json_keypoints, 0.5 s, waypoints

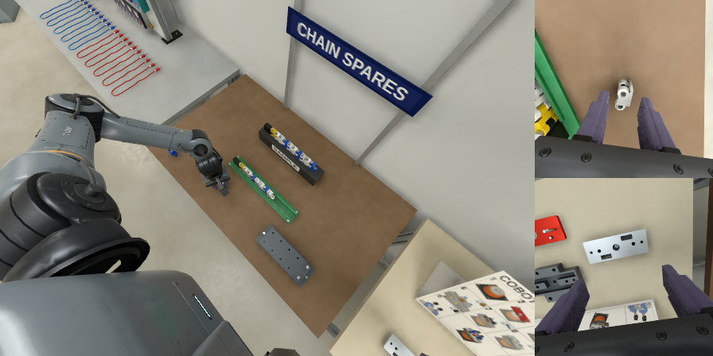R 340 -486 186, 0 0 -100, 0 100 0, 94. L 264 399 59, 0 0 -100, -92 39 0, 38. Base. Head 47 69. Camera 198 41 921, 25 27 -93, 73 -68 0
{"right": {"points": [339.9, -485.9, 306.5, 339.9, -542.9, 186.4, 339.9, -428.9, 186.5]}, "left": {"points": [264.8, 398.9, 179.1, 237.8, 410.2, 59.2, 291.1, 387.4, 59.1]}, "base": [0.0, 0.0, 0.000], "head": [0.818, 1.199]}

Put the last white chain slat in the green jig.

{"right": {"points": [339.8, -486.0, 306.4, 339.8, -543.0, 186.3, 339.9, -429.0, 186.4]}, "left": {"points": [265.6, 399.7, 159.5, 238.6, 410.7, 39.6, 292.1, 388.2, 39.4]}, "base": [0.0, -0.1, 0.000]}
